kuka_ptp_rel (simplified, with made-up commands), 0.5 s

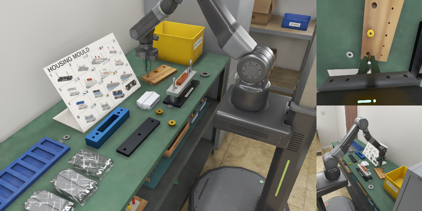R joints 3 52 79 0 49 -93, 604 -89 66, -1 1 -100, -100 1 1, 10. Torso joints 520. Base. Camera -60 1014 761, 39 -71 -59, -88 -47 -2

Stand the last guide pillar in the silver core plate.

PTP_REL {A1 -4.60, A2 -11.39, A3 13.60, A4 0.06, A5 -2.22, A6 4.55}
GRIP(0.5)
